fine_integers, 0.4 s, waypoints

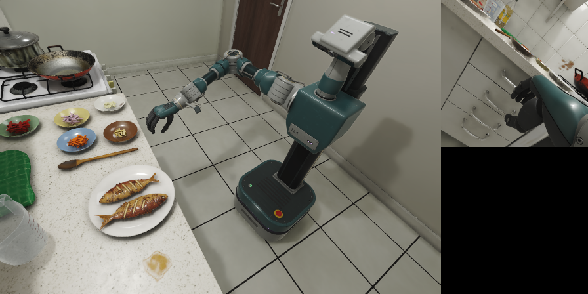R 522 -424 134, 41 -1 -91, 91 -4 41, 35, tips 15 22 124, 21 71 125, 4 72 126, -12 72 122, -28 74 109. Camera 809 250 783, -51 -49 -71, -77 62 12
52192,-42414,13400,20238,19455,4234,3459,1480,2192,12431,2094,7126,12508,408,7176,12554,-1243,7214,12174,-2759,7403,10923

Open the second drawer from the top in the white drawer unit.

52575,-42402,7042,20243,19451,4241,3435,1460,2225,12457,2092,7144,12512,409,7203,12485,-1247,7257,12177,-2753,7388,10922
